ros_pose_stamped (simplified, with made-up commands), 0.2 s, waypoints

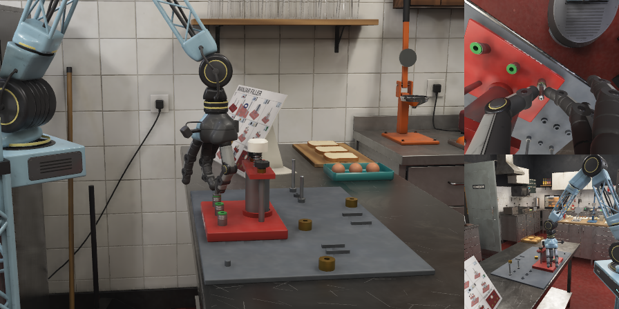R 403 -365 97, 0 -1 -100, 6 100 -1, 9, tips 0 -18 176, 30 94 176, 0 15 178, -30 94 176. Base. Camera -505 -1506 465, 63 75 -20, 77 -64 0
pose: {position: {x: 0.4025, y: -0.3649, z: 0.0975}, orientation: {x: -0.031, y: -1.000, z: 0.003, w: 0.001}}
gripper: {position: 0.0089}
thumb: {thumb_x: 0.0000, thumb_y: -0.0176, thumb_z: 0.1757}
index: {index_x: 0.0303, index_y: 0.0945, index_z: 0.1763}
middle: {middle_x: 0.0000, middle_y: 0.0146, middle_z: 0.1780}
ring: {ring_x: -0.0303, ring_y: 0.0939, ring_z: 0.1760}
base: {forward: 0.0000, left: 0.0000, turn_left: 0.000}

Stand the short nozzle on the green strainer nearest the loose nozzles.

pose: {position: {x: 0.4025, y: -0.3646, z: 0.0974}, orientation: {x: -0.031, y: -1.000, z: 0.003, w: 0.001}}
gripper: {position: 0.0206}
thumb: {thumb_x: 0.0000, thumb_y: -0.0256, thumb_z: 0.1757}
index: {index_x: 0.0303, index_y: 0.1075, index_z: 0.1703}
middle: {middle_x: 0.0000, middle_y: 0.0226, middle_z: 0.1780}
ring: {ring_x: -0.0303, ring_y: 0.1059, ring_z: 0.1699}
